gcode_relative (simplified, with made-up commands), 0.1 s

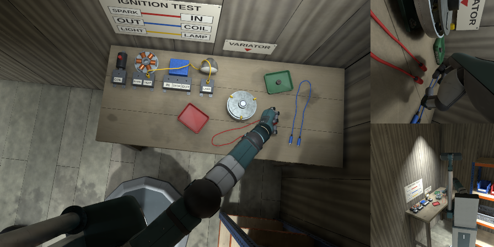R 738 328 34, 64 -24 -73, 35 94 0, 14, tips 17 26 106, 17 68 107, 6 44 74. Base. Camera 330 216 1222, 4 17 -98, 97 -25 -1

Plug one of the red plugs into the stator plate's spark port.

G91 G1 X-0.5 Y-0.4 Z-3.7 A0.0 B0.0 C0.0 S14.6
